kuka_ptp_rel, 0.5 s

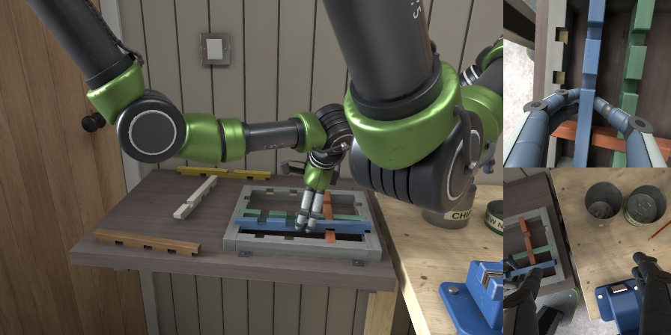R joints 6 29 82 47 -112 71, 664 -186 213, 29 14 -95, 41 -91 -1, 126, tips 0 -75 146, 12 74 147, -12 74 147. L joints -27 21 68 149 84 59, 537 40 38, -27 8 -96, 81 57 -18, 13, tips 0 15 144, 12 -15 146, -12 -15 145. Torso joints 762. Base. Camera -79 -365 464, 69 63 -37, 67 -74 -1

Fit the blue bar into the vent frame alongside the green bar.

L: PTP_REL {A1 -0.09, A2 1.24, A3 -2.95, A4 -1.34, A5 -0.59, A6 0.47}
L: GRIP(0.0)
